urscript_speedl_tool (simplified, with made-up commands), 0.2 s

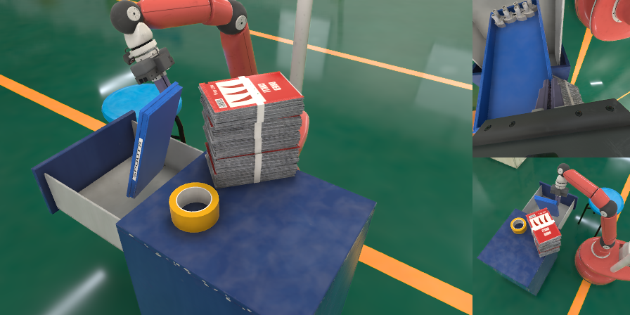R -170 513 893, 41 89 -19, 41 0 91, 3. Camera 652, 0 62 78, 100 0 0

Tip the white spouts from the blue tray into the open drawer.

speedl(in_tool([0.016, -0.037, -0.036, 0.21, -0.59, 0.31]), a=5)
rq_move(255)
